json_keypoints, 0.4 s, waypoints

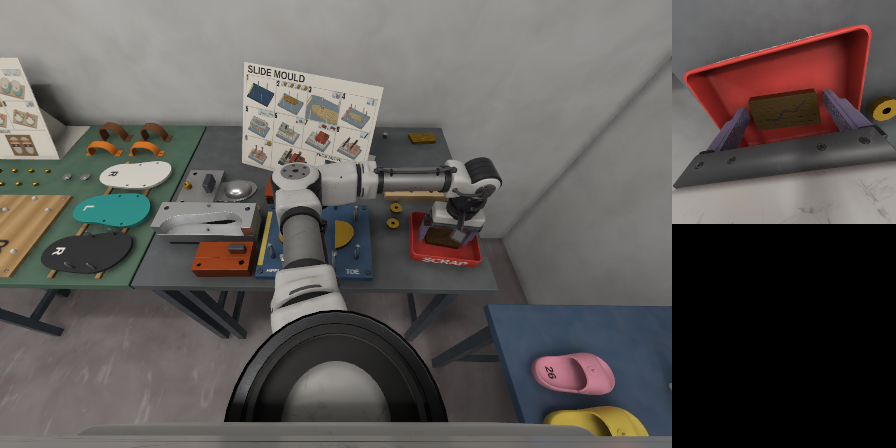R 632 -286 1, 1 0 -100, 13 99 0, 103. Base. Head 0 54. Camera 243 0 608, 58 0 -81, 0 -100 0
{"arm": {"points": [631.2, -286.5, 120.7, 623.8, -347.2, 0.5, 640.1, -225.3, 0.9]}, "base": [0.0, 0.0, 0.000], "head": [0.001, 0.949]}

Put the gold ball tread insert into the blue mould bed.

{"arm": {"points": [632.0, -286.6, 144.5, 624.8, -347.2, 24.3, 641.1, -225.3, 24.7]}, "base": [-0.1, 0.2, 0.000], "head": [-0.001, 0.948]}
